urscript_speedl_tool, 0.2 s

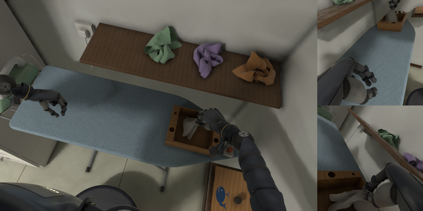R 228 824 365, -20 93 30, -50 -37 79, 0, tips 15 37 125, 24 49 125, 7 52 126, -10 43 56, -22 41 51. L -367 841 394, 23 90 -36, -85 0 -53, 8, tips 15 -35 125, 24 -58 125, 7 -58 125, -10 -40 66, -21 -39 60. Base. Camera 1833, 6 88 47, 100 -7 0

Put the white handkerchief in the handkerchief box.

speedl(in_tool([-0.005, -0.024, 0.007, -0.03, -0.03, -0.01]), a=5) # right
rq_move(255) # right
set_thumb([0.000, 0.000, 0.000]) # right
set_index([0.000, 0.000, 0.000]) # right
set_middle([0.000, 0.000, 0.000]) # right
set_ring([0.000, 0.000, 0.000]) # right
set_little([0.000, 0.000, 0.000]) # right
speedl(in_tool([0.000, 0.000, 0.000, 0.00, 0.00, 0.00]), a=5) # left
rq_move(235) # left
set_thumb([0.000, 0.000, 0.000]) # left
set_index([0.000, 0.000, 0.000]) # left
set_middle([0.000, 0.000, 0.000]) # left
set_ring([0.000, 0.000, 0.000]) # left
set_little([0.000, 0.000, 0.000]) # left
set_base([0.000, 0.000, 0.00])
